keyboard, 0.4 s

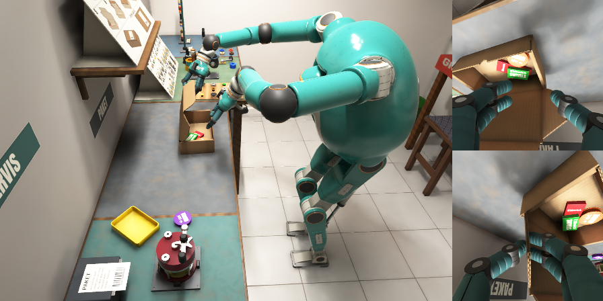R -167 686 1233, -44 78 -44, 79 11 -60, 0, tips 0 -8 144, 12 7 146, -12 6 146. L -49 675 1009, -50 85 17, -28 3 -96, 50, tips 0 39 146, 12 -28 147, -12 -28 147. Base. Camera 838, 0 63 77, 100 0 0

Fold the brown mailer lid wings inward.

L> a21 r16 s25 k3 e14 j5 x17 thumb 0 -6 0 index 0 4 0 middle 0 4 -1
